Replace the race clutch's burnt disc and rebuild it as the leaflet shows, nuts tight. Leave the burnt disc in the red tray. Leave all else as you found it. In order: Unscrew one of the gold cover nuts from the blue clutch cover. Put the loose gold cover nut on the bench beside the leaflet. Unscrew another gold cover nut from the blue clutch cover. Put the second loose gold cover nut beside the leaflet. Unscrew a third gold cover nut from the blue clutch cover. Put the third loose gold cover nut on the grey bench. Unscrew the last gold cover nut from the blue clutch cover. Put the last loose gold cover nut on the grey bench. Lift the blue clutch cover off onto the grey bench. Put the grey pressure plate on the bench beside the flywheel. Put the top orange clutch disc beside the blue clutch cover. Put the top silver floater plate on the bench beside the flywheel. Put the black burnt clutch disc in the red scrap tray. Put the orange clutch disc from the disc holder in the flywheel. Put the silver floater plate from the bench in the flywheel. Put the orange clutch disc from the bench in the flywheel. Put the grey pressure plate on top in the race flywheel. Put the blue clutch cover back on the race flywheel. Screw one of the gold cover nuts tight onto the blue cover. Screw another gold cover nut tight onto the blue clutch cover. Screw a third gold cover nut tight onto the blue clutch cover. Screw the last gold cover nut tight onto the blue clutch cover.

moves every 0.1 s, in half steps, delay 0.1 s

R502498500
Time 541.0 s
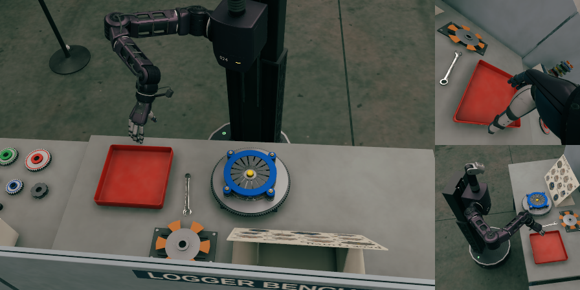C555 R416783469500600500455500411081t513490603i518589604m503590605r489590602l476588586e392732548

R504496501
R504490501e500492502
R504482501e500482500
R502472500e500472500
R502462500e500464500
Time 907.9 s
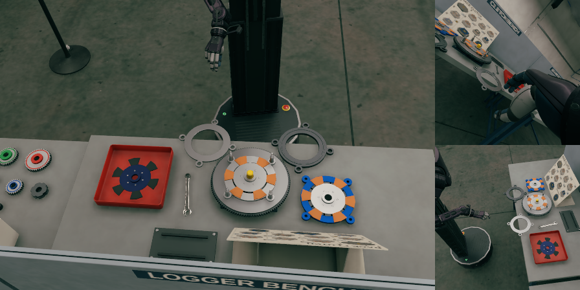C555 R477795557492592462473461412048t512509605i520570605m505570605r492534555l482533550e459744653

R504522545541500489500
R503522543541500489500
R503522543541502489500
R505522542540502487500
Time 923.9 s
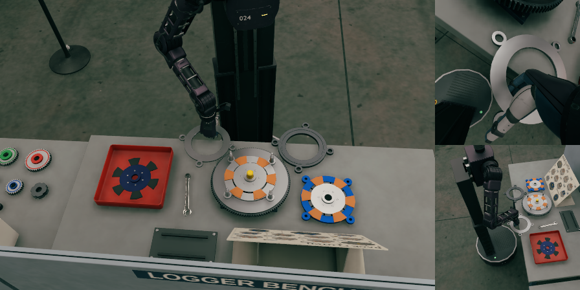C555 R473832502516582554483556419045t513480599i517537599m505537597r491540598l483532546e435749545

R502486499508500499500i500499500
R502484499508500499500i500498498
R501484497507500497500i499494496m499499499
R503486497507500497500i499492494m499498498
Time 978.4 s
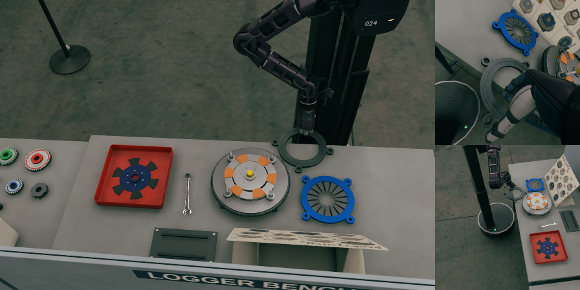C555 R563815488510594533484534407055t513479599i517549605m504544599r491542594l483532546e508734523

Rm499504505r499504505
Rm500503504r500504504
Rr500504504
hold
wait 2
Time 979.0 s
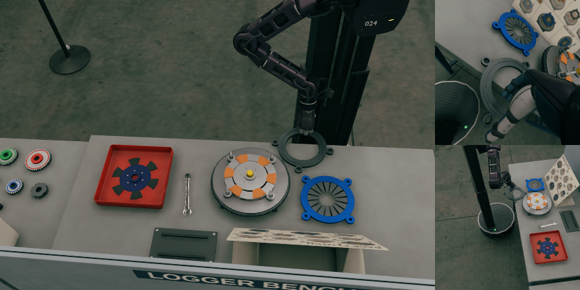C555 R563815488510594533484534407057t513479599i517549605m503549606r490549602l483532546e508734523

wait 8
R503518501
R503536501
R503548503
R503546503
R503536503
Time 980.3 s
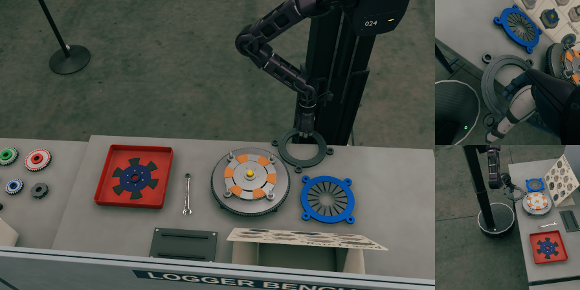C555 R563820488510594533484534407057t513479599i517549605m503549606r490549602l483532546e511736524

R503526501
R503518501
R503516501
R503516501
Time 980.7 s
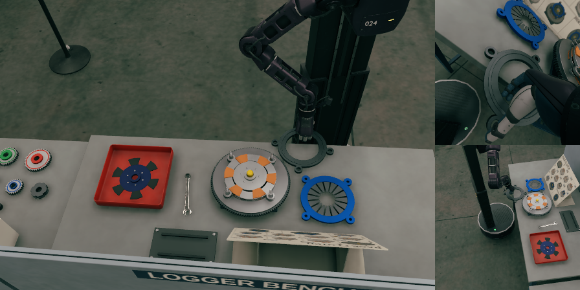C555 R563826489510594533484534407057t513479599i517549605m503549606r490549602l483532546e514739525

R503514501
R502510499
hold
hold
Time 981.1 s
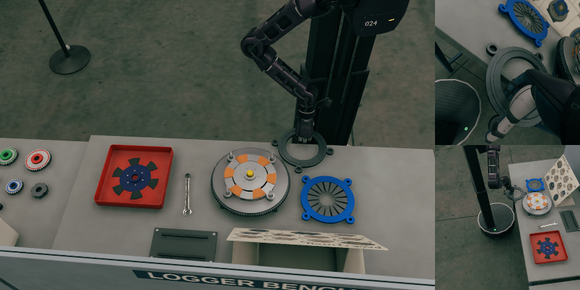C555 R563829489510594533484534407057t513479599i517549605m503549606r490549602l483532546e515740525

hold
R502508506508500499500
R504514511516500498500
R505516513526498496500
R504512509530498495500m500501500
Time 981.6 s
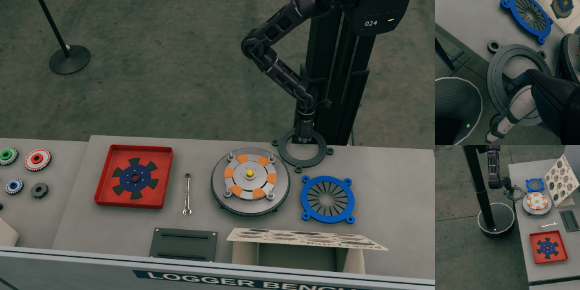C555 R563831491511592539485540410057t513479599i517549605m503548606r490549602l483532546e515741523

R503506503524500495500
R503502501
hold
Rm500501499
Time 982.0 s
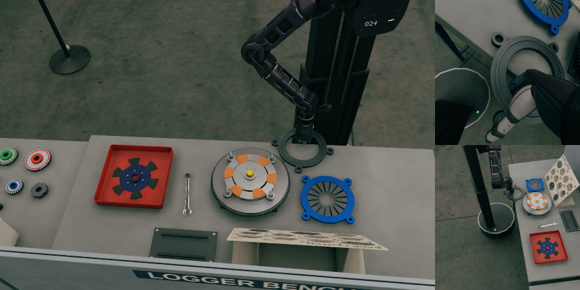C555 R564832492513586550486551415057t513479599i517549605m503549605r490549602l483532546e515741519

hold
Ri500487494m501488492r501489494
Rm501484490
Rm501484489
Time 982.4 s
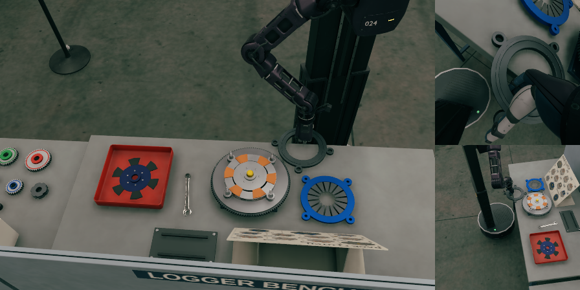C555 R564832492513586550486552415048t513479599i517540601m504540599r490541598l483532546e515741519

Rm500495497
Ri499496497m500501501
Ri499495497m500503502
Ri500495496m501505503
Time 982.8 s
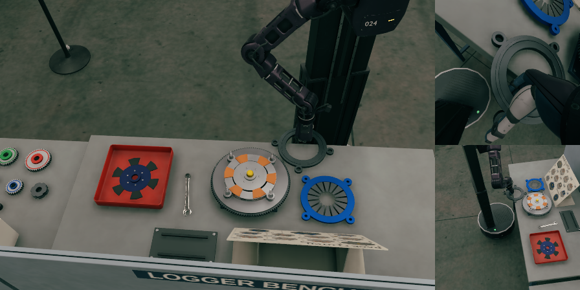C555 R564832492513586550486552415045t513479599i516536599m504537597r491538596l483532546e515741519

Ri500495497m500502501
hold
R502498499i500497499m500498499
Ri499498500
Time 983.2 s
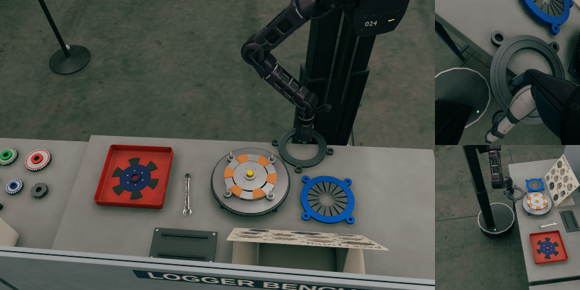C555 R563832492513585550486552416045t513479599i518535598m504539598r491538596l483532546e515741519

Ri499498501m500499499
Ri500499501
hold
R503504501506498500500i499497497
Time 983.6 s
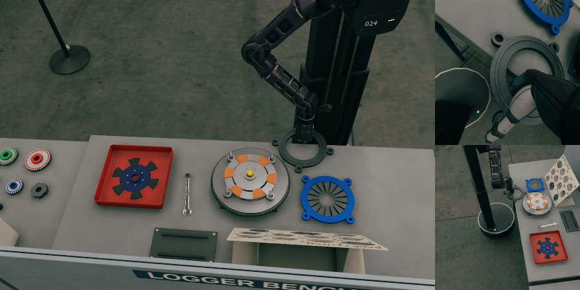C555 R564832492513586550486552416045t513479599i517537601m504537597r491538596l483532546e515741519

R504506500515498499500
R504504500522500496500i500499497e499502464
R504496500524500495500i501501498
R502488499520500497500i501502500
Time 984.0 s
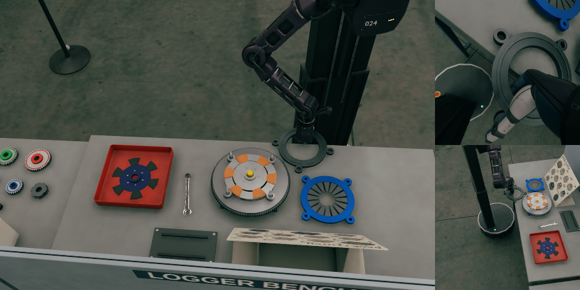C555 R564832493514580559488560421044t513479599i516535597m504538597r491538596l483532546e515742515

R502482499515498499500i501501502
R501480497512500498500i501500502
R501482497510500498500i500496500m500497499
R501486497506500498500i499492498m500495497r500496497
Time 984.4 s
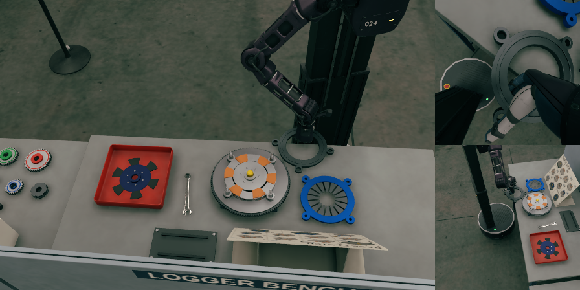C555 R564830493515573566489568428048t513479599i518540601m504540599r490540598l483532546e514741511

Ri498489496m501492495r501495496
R504494499i498486493m501492494r501493494
Ri498487490m502493493r501494494
Ri500493494m501495494r501495496
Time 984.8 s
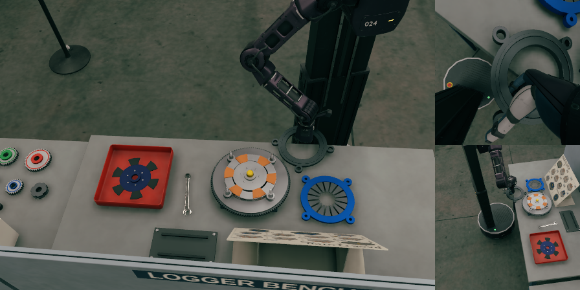C555 R564829493516572568490569429041t513479599i517532598m504534596r491536594l483532546e514741510

Rt501497498i500501498m500499497r500497499
Rt500503502i500507501m499503501r500501503
Rt499513506i500509502m500506503r500503505
Rt498522506i501510502m501506504r500504504
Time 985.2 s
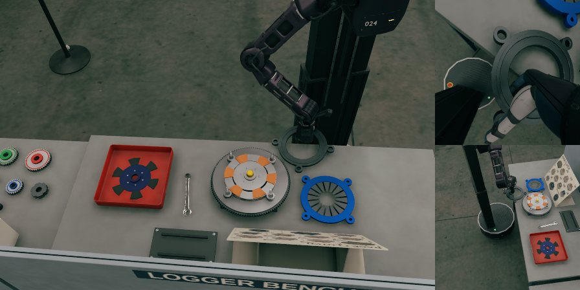C555 R565829493516572568490569429045t513480599i516537598m504538597r490538596l483532546e514741510

Rt499529505i502505502m501502503r502503501
Rt500525501i502497500m501495499r502498497
Ri501491499m499488494r502494495
Ri500491499m499485490r501490493
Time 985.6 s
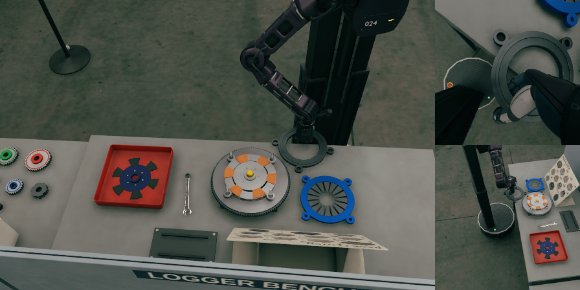C555 R564829493516572568490569429021t512510605i519545602m506543602r491544600l483532546e514741510

Rt500506500i498491499m499485488r500488491
Rt501512499i497489496m499485487r500486490
Rt501518499i497485493m501485487r499485489
Rt503524497i499483489m503486487r502486488
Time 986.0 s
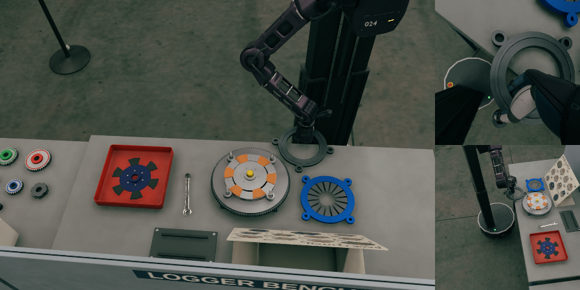C555 R564829493516571568490570429020t512507604i518540602m504538599r491539597l483532546e514741510

Rt503529496
Rt503532496m503488489r503487489
hold
R500492496491500504500
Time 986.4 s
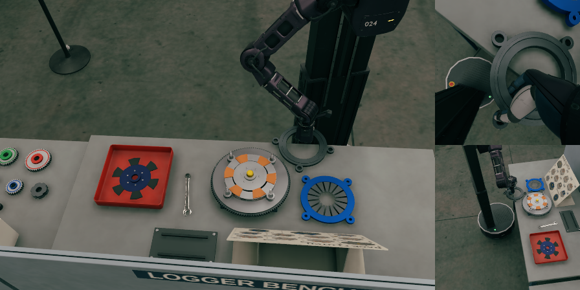C555 R565829493517570569491571430019t512507605i516539601m503538599r490538597l483532546e514741510

R500490496487500505500
R500488494483500506500
R500486496483500506500
R500486496481500507500
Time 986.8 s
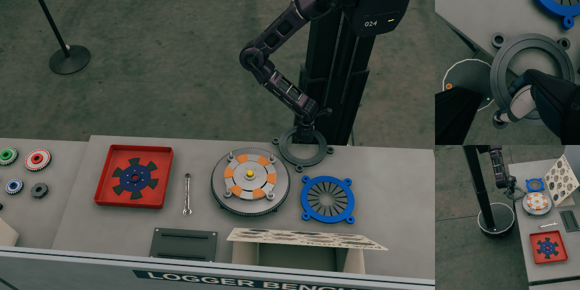C555 R564828492516575565490566426020t512507605i516540601m503538600r489539597l483532546e513740511

R501488497481500507500
R502480493481500507500
R502480493482500504500
hold
